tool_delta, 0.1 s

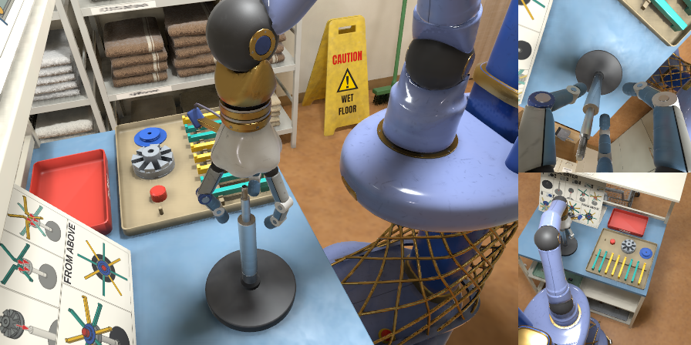R -24 413 394, -1 100 -1, 93 2 36, 60, tips 0 -38 147, 33 19 146, -32 19 146. Base. Camera 585, -1 66 75, 100 2 0

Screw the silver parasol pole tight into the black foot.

R497499501500500500494t500504499i495497499m505496499 B500500500
